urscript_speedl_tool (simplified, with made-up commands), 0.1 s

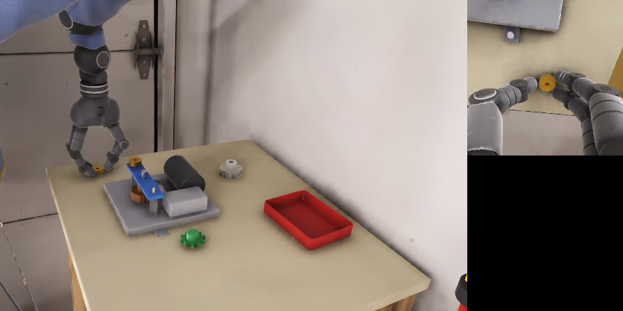R -290 496 941, 0 100 0, -85 0 -52, 24, tips 0 -24 177, 15 23 178, -15 22 178. Camera 1371, 3 43 90, 100 -8 0

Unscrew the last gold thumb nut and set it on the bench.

speedl(in_tool([0.006, 0.003, -0.128, -0.01, -0.02, 0.27]), a=5)
rq_move(213)
set_thumb([0.000, 0.000, 0.000])
set_index([0.000, 0.000, 0.000])
set_middle([0.000, 0.009, 0.000])
